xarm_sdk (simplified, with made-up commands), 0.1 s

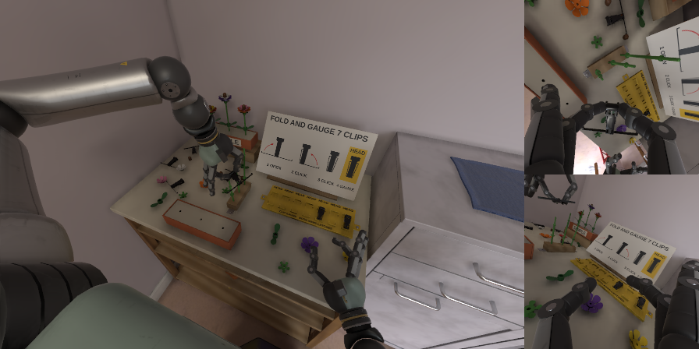R 431 -24 892, 84 54 2, 46 -75 48, 43, tips 0 -31 145, 23 100 132, 0 29 146, -23 100 132. L 512 299 982, 26 -16 -95, 79 -53 30, 15, tips 0 18 143, 23 -84 143, 0 -15 145, -23 -82 143. Base. Head 23 44. Camera 129 33 1416, 66 28 -70, 39 -92 0
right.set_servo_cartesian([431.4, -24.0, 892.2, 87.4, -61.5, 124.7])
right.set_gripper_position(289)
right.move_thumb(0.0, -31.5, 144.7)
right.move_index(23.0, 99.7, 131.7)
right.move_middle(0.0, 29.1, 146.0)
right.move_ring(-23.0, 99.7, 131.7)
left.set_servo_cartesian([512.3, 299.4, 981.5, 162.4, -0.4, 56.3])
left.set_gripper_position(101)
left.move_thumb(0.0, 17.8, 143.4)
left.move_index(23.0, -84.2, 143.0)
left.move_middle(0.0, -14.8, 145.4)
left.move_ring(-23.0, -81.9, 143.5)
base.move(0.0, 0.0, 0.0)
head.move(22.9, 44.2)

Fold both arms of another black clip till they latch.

right.set_servo_cartesian([431.4, -24.4, 892.2, 87.3, -61.6, 124.9])
right.set_gripper_position(292)
right.move_thumb(0.0, -31.3, 144.6)
right.move_index(23.0, 103.6, 127.8)
right.move_middle(0.0, 28.7, 145.8)
right.move_ring(-23.0, 103.6, 127.8)
left.set_servo_cartesian([510.0, 234.0, 989.8, 159.4, -1.5, 51.4])
left.set_gripper_position(1)
left.move_thumb(0.0, 1.8, 136.4)
left.move_index(23.0, -89.1, 139.6)
left.move_middle(0.0, 10.2, 133.4)
left.move_ring(-23.0, -78.9, 144.5)
base.move(0.1, 0.0, 0.0)
